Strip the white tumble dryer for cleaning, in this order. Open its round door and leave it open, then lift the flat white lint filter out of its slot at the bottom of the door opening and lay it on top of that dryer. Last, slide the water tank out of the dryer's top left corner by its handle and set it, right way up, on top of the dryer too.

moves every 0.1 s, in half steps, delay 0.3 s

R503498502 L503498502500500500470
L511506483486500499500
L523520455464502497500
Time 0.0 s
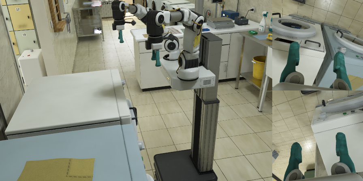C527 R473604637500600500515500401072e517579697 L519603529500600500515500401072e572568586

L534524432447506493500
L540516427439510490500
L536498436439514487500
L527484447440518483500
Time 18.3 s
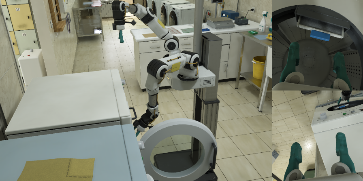C527 R473604637500600500515500401072e517579697 L481739576433573490514500401072e523624566

L461554484
L459550490
L465538495
L474528497
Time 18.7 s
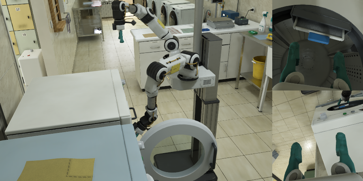C527 R473604637500600500515500401072e517579697 L476746573432573490515500401072e522631567

L483518499
L490512500
L494504501
hold
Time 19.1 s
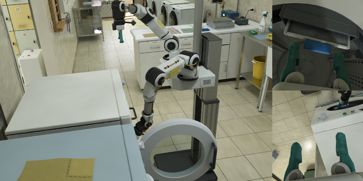C527 R473604637500600500515500401072e517579697 L471752572432573490515500401072e521638569

hold
L502498501500500500473
hold
hold
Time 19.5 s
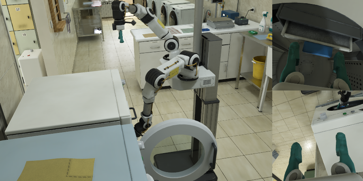C527 R473604637500600500515500401072e517579697 L470753572432573490515500401072e521639569

hold
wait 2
L503494502
L503480502
L502460501
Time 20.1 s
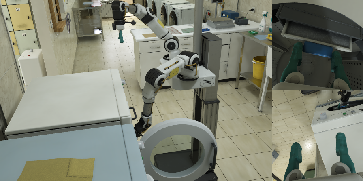C527 R473604637500600500515500401072e517579697 L470753572432573490515500401058e521639569

L500436500
L502424501e505432494
L502440501e509444492
hold
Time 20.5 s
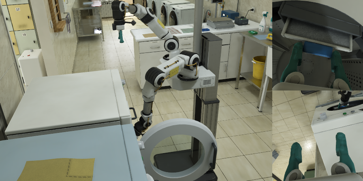C527 R473604637500600500515500401072e517579697 L470749572432573490515500401058e520633568

hold
L499498502
hold
L508488496506494499500
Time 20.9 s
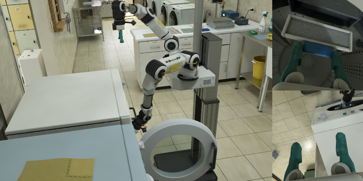C527 R473604637500600500515500401072e517579697 L470740572432573490515500401058e522626567

L522472485517484495500
L538450472525474494500
L550432460531470494500
L559418455531470494500
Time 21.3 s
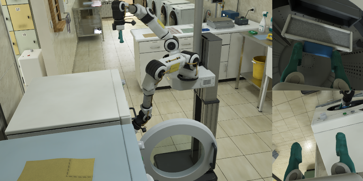C527 R473604637500600500515500401072e517579697 L470739572433573490517502402058e523624566

L564410449529472495500
L566406450529472495500
L564402449527472496500
L563400453528474494500
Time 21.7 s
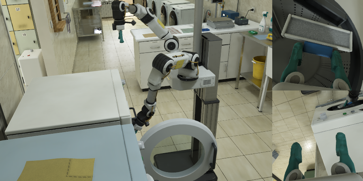C527 R473604636500600500515500401072e517579697 L480726564438578492536519408058e536609559

L560398453527474496500
L559396455528474494500
L556394458528474494500
L553392463528472494500
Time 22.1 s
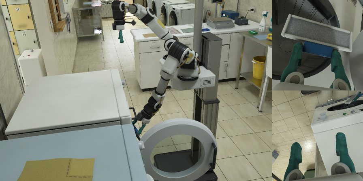C527 R473604637500600500515500401072e517579697 L491708555442581495552532421058e558594557

L550388466529470495500
L544386471529470495500
L536388477532470495500
L526392487532470495500
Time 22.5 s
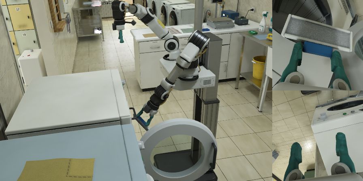C527 R473604636500600500515500401072e517579697 L502689547446584500566542438058e581585562

L517394495532470495500
L506400505531470494500
L496406515531470494500
R497514495499506507462 L484414523531470494500
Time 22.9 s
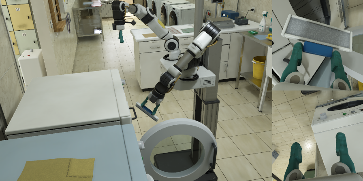C527 R473604637500600500515500401072e517579697 L508669543449586506578549462058e591578573

R489540478499516517500 L475420531531470497500
R482564462499522527500 L463426540532470495500
R481576454497526533500 L453434547532470495500
R484578449493524535500 L442442556532470495500
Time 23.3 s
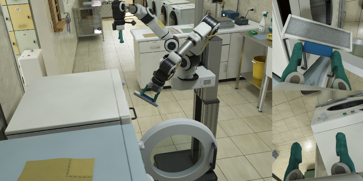C527 R473605636497600500513501401072e517579697 L507652545451586513586550488058e589572582

R488580447485522534500 L434450563529470495500
R494578444481520533500 L425458568529470495500
R500578436474518533500 L416466574531470494500
R510574426469514529500 L409474576532470495500
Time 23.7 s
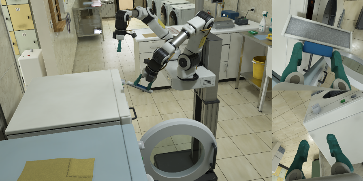C527 R469619626478597501497500400034e517578696 L497640554451585520587547516058e582568587

R521570419463508524500 L403482576531470497500
R533562414459504519500 L400490574529470495500
R540552412459502513500 L397498571529470495500
R548544408455500508500 L395504570529470495500
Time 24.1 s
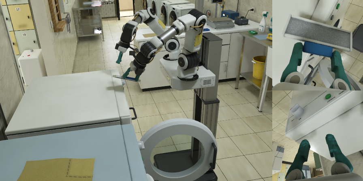C527 R468634614458590489487482402034e518578692 L481635567450582527583537541058e572568587

R554536407456498503500 L394510566528470497500
R560528402454498499500 L392514562529470495500
R565526399457496496500 L388522554529468495500
R559516407459498493500 L399526537528468497500
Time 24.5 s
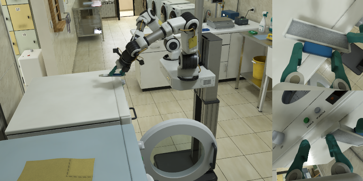C527 R475644597450580467488456411034e518579687 L462635580448579533575524561060e560572581

R541508438471498495500 L435520520518478499500
hold
hold
hold
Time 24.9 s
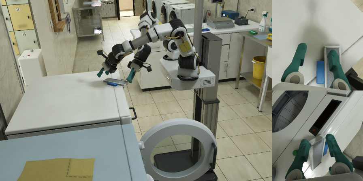C527 R485648579453570447487435425034e518582678 L442639589444575537562508578045e545579578

L503498502
hold
L503498502500500500527
L520500516501498496500
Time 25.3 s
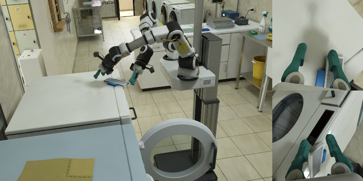C527 R487648577454569444487432428034e518582678 L441639589443574537561507579045e545579578

L542500534502496488500
L558508549501494486500
L561516551501494486500
L544528538502496488500
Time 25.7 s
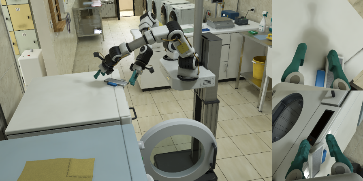C527 R486649577454569444487432428034e518582678 L442640590444574537560506580049e547577580

L523534519501498493500
L506536505
L502532501
L503524502
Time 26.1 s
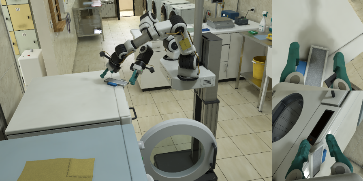C527 R487648577454569444488432428034e518582678 L452644598449578535557500582072e550573584

L505518504
hold
hold
L500498503
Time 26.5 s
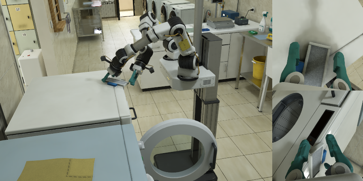C527 R487649577454569444487432428034e518582678 L452650598450579536557500582072e549575583

L500498503500500500466
hold
hold
hold
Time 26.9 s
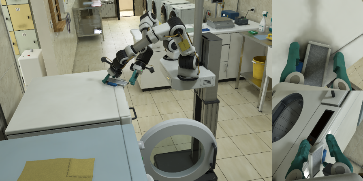C527 R487649577454569444487432428034e518582678 L452651598450579535557500582072e549575582

hold
hold
hold
hold
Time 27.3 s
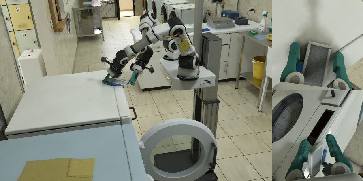C527 R487648577454569444487432428034e518582678 L452651598450579536557500582051e549575582

L500494503
L497484508
L483474512
L457468519
L445472520
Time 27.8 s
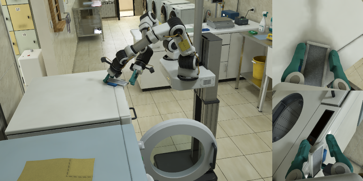C527 R487649577454569444487432428034e518582678 L452650598450579536557500582048e549575583

L459482516
hold
hold
hold
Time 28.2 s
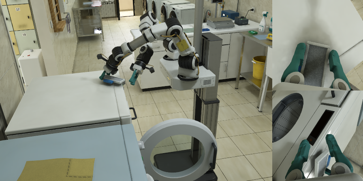C527 R487648577454569444487432428034e518582678 L444645601450579536558499582048e543577584

hold
R496514466487504497500 L468496502500492500500
R493528428474510494500 L431492504500482500500
R499538405465514493500 L402494504500474500500
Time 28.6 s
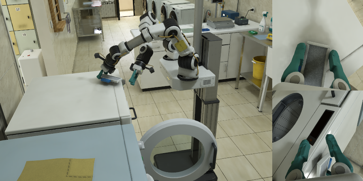C527 R487648577454569444488432428034e518582678 L443645601450579536557500582048e543577585

R510536403462514493500 L393498502499470502500
R525528410461514494500 L401502503499472502500e425554530
R536522416461516494500 L414504505498476503500e432556528
R541516426464518494500 L444514506499482502500
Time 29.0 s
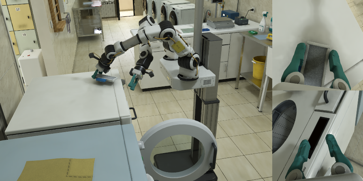C527 R486654564452561437481423440034e515592667 L430645601447579530548499588048e532583588

R544514432464518494500 L469524503
R542510444464518494500 L489526501
R541508451464520494500 L499520502499498502523
R542506460465522493500 L503510502
